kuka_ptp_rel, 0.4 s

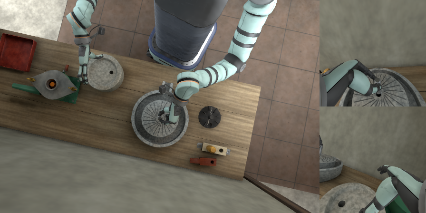R joints 26 31 -3 108 66 -65 37, 568 -189 120, 26 52 -81, 93 10 36, 81, tips 12 -32 89, 18 110 90, 3 111 91. L joints 42 20 -15 105 37 -103 114, 612 143 138, 38 -45 -80, -76 -65 1, 5, tips 14 -26 104, 14 -49 105, 6 -38 53. Torso joints 214. Base. Camera 630 138 1076, -6 -2 -100, -47 88 1

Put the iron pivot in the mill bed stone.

L: PTP_REL {A1 -1.96, A2 0.54, A3 -1.48, A4 -1.64, A5 -2.83, A6 5.09, A7 -1.05}
L: GRIP(0.0)
